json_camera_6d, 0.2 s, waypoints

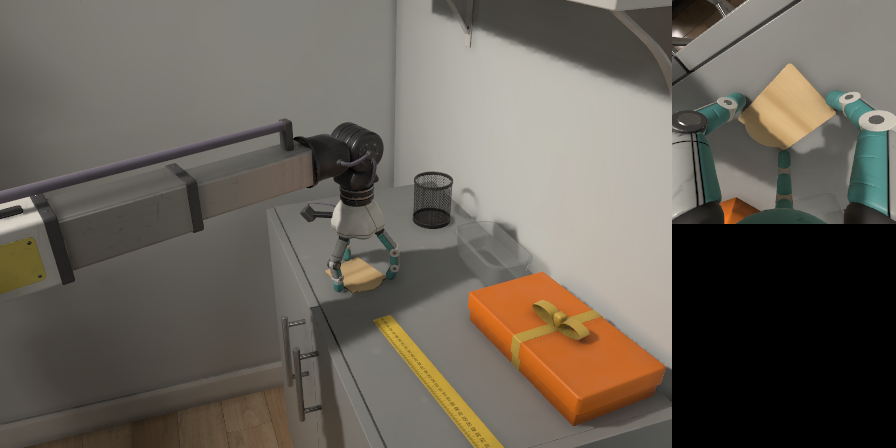R 42 86 1115, 4 87 49, 64 -40 66, 100, tips 0 -56 147, 52 30 147, -50 30 147. Camera 1430, -3 -87 -48
{"arm": {"position": [0.042, 0.086, 1.115], "rotation": [-0.765, -0.291, 0.574, 0.642, -0.396, 0.656], "gripper": 0.100, "thumb": [0.000, -0.056, 0.147], "index": [0.052, 0.030, 0.147], "middle": [-0.050, 0.030, 0.147]}}

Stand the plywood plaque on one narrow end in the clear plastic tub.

{"arm": {"position": [0.041, 0.091, 1.106], "rotation": [-0.602, -0.373, 0.706, 0.798, -0.312, 0.516], "gripper": 0.087, "thumb": [0.000, -0.053, 0.147], "index": [0.046, 0.026, 0.147], "middle": [-0.044, 0.026, 0.147]}}
